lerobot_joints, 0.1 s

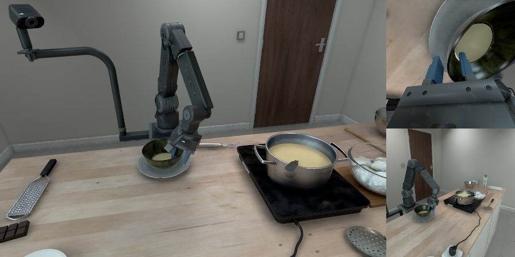R joints -19 15 125 -14 54 -122, 316 21 57, -15 -25 -96, -48 -83 29, 36. Camera 1042 -46 546, -88 14 -46, 17 99 -2
{"j1.pos": -18.9, "j2.pos": 15.0, "j3.pos": 125.1, "j4.pos": -13.8, "j5.pos": 53.8, "j6.pos": -121.6, "grip.pos": 38}

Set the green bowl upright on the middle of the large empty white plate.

{"j1.pos": -19.3, "j2.pos": 14.3, "j3.pos": 124.2, "j4.pos": -13.4, "j5.pos": 55.5, "j6.pos": -121.8, "grip.pos": 81}
